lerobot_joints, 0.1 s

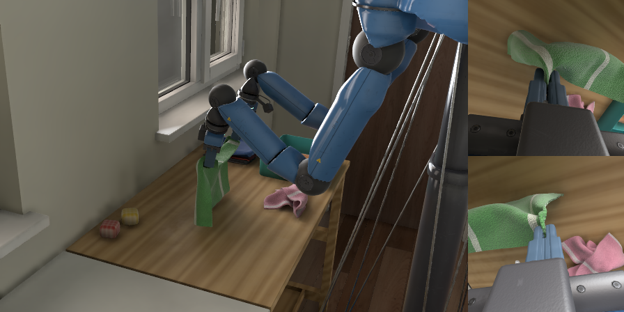R joints -11 21 102 7 -111 17, 561 -94 228, 18 16 -97, -3 -99 -17, 3. L joints -4 14 113 10 -111 29, 532 146 231, 24 -19 -95, 30 -92 25, 7. Torso joints 726. Base. Camera -154 1469 875, 39 -84 -39, -90 -43 4
{"right_j1.pos": -11.1, "right_j2.pos": 20.7, "right_j3.pos": 102.3, "right_j4.pos": 7.5, "right_j5.pos": -110.9, "right_j6.pos": 17.3, "right_grip.pos": 3, "left_j1.pos": -4.1, "left_j2.pos": 13.6, "left_j3.pos": 112.7, "left_j4.pos": 10.3, "left_j5.pos": -111.1, "left_j6.pos": 28.6, "left_grip.pos": 7, "t1.pos": 726.1, "forward.pos": 0.0, "left.pos": 0.0, "turn_left.pos": 0.0}

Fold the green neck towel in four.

{"right_j1.pos": -14.4, "right_j2.pos": 19.8, "right_j3.pos": 103.9, "right_j4.pos": 6.8, "right_j5.pos": -110.0, "right_j6.pos": 26.7, "right_grip.pos": 0, "left_j1.pos": -0.3, "left_j2.pos": 13.9, "left_j3.pos": 112.6, "left_j4.pos": 10.9, "left_j5.pos": -110.8, "left_j6.pos": 25.4, "left_grip.pos": 4, "t1.pos": 726.1, "forward.pos": 0.0, "left.pos": 0.2, "turn_left.pos": 0.0}
